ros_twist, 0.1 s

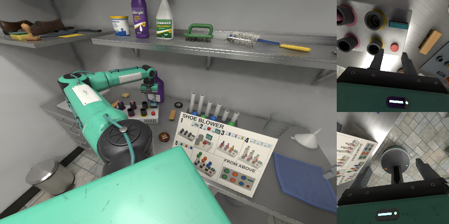R 499 -38 359, 0 0 -100, 0 -100 0, 110. L 274 772 175, -1 0 -100, 90 -44 -1, 44. Base. Head 65 40. Camera 89 80 663, 32 69 -65, 91 -42 0

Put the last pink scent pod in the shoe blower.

right_twist: {linear: {x: 0.000, y: 0.000, z: 0.000}, angular: {x: 0.00, y: 0.00, z: 0.00}}
right_gripper: {position: 0.110}
left_twist: {linear: {x: 0.174, y: -0.175, z: -0.027}, angular: {x: -0.02, y: -0.07, z: -0.12}}
left_gripper: {position: 0.044}
cmd_vel: {linear: {x: 0.000, y: 0.000}, angular: {z: 0.00}}
head: {pan: 0.00, tilt: 0.00}
